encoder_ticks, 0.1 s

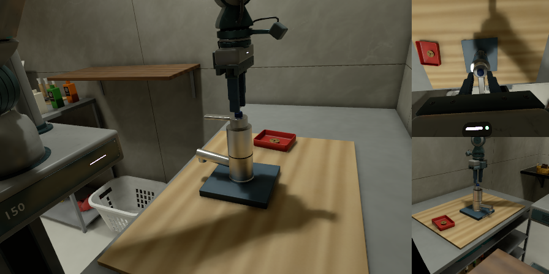R joints -31 28 2 101 0 52 31, 486 276 220, -1 0 -100, 3 -100 0, 31. Torso joints 584. Base. Camera 681 -249 392, -43 81 -40, 90 43 -10
1690,2366,2066,3193,2044,2636,2406,31,584,0,0,2048

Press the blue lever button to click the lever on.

1690,2365,2066,3196,2044,2634,2405,59,584,0,0,2048
